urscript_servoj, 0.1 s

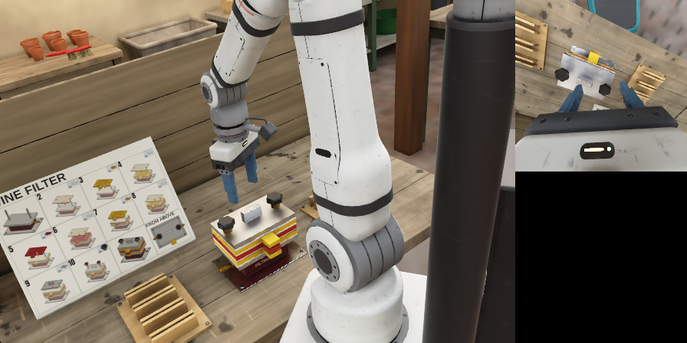R joints 34 1 134 0 45 152, 336 -187 256, -1 0 -100, 11 99 0, 70. Torso joints 565. Base. Camera -66 512 771, 39 -76 -52, -91 -38 -14
servoj([0.5934, 0.0201, 2.3362, -0.0032, 0.7915, 2.6587])
rq_move(94)
set_torso([0.565])
set_base([0.000, 0.000, 0.0000])

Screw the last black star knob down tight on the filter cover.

halt
